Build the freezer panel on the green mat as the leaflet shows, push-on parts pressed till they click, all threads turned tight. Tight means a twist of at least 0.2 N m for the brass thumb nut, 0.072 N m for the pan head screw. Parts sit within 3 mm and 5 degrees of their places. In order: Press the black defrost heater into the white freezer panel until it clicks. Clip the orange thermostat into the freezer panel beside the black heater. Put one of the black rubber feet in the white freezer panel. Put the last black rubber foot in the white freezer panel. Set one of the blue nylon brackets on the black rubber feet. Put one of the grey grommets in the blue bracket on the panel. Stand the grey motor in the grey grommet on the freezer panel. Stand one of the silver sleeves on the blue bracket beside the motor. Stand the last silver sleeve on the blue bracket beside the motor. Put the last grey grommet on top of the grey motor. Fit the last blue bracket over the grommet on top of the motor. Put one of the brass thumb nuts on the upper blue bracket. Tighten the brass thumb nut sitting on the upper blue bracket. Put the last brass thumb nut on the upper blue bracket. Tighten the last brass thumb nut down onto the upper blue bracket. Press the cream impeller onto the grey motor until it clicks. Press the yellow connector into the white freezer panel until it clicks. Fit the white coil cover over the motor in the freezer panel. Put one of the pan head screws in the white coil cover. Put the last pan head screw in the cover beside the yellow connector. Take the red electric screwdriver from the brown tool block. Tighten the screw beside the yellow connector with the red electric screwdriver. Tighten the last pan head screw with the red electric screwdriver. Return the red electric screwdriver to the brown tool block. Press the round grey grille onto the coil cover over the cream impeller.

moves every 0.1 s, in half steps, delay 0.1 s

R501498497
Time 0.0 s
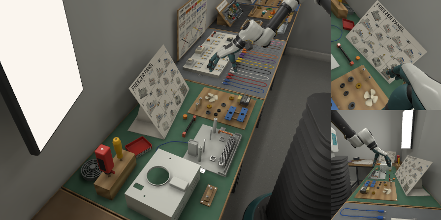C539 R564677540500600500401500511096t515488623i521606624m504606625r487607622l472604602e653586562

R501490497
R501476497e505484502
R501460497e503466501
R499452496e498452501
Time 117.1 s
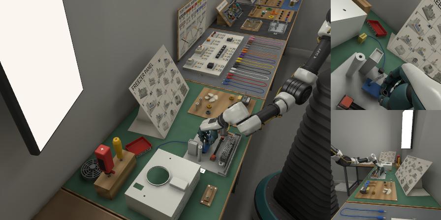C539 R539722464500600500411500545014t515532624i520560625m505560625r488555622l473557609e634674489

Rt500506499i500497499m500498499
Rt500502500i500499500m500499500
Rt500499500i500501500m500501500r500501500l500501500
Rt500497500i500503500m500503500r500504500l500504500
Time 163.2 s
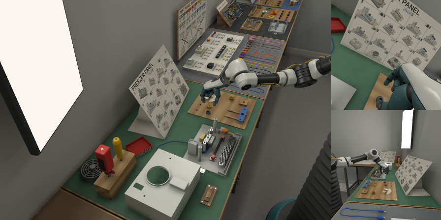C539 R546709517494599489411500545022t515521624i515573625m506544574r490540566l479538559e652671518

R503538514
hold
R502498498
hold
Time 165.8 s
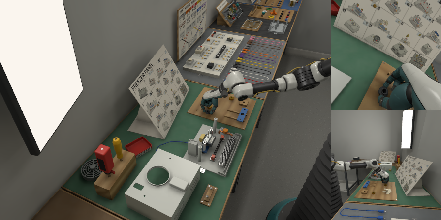C539 R547726520494599488411500545009t515531624i515566625m506543574r490540566l479539559e653674513

Rm500500497
Rt501507498m500500497r500500497l501501497
Ri501494499m500500497r500500497l501500497
Rt501505499m500500497
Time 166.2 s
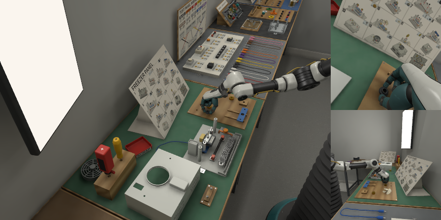C539 R547726520494599488411500545006t515533623i516564625m506544570r491540562l480539555e653674513

Rm500500497r499500497l500500498
hold
Rt501506498i501494498m500500497r500501497l500501498
R500496498
Ri500494498m500500497r500501498l500501499
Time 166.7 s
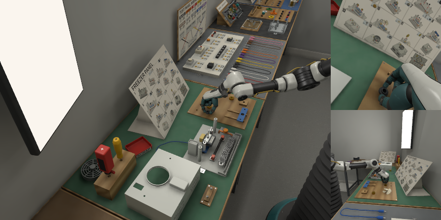C539 R547726520494599488411500545006t515533624i516564625m506544566r490540558l479540553e653674513

hold
hold
R503470488t501506499i501494499m500501499r500501499l500501499
R506440476
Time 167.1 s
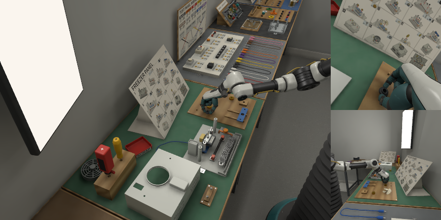C539 R547726520494599488411500545005t516533623i515564624m506544564r490541557l479541552e653674513

R508414453
R512408433r499501499
R511406415
R508410408
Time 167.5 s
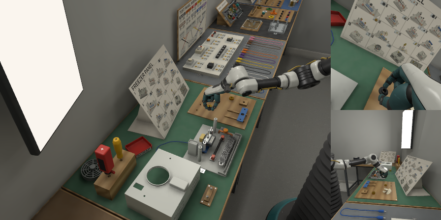C539 R548711511493599488411499545006t516534624i516564625m506545563r490542556l478541551e654674513

R499422400
R489440393498500500500
R474464385
R464484382
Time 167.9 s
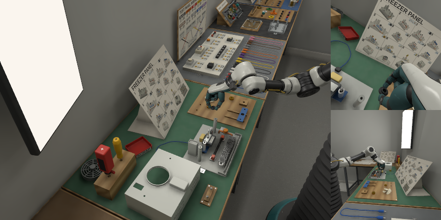C539 R548698492493599488411499545006t516534624i516564625m506545563r490542556l478541551e647679496

R464494380
R470492383
R482504408
R491518437
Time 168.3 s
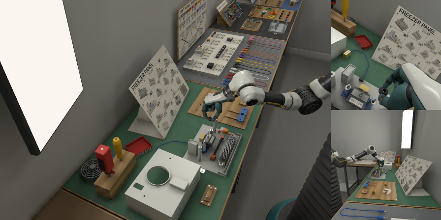C539 R541697470494599488411500545006t516534624i516564625m506545563r490542556l478541551e640678472

R499520470
hold
R502498498
hold
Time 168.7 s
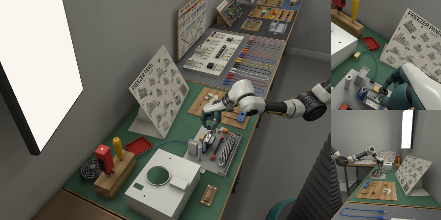C539 R540700464493599488411500545006t516534624i516564625m506545563r490542556l478541551e641678469

hold
hold
hold
R502500498
R502504500
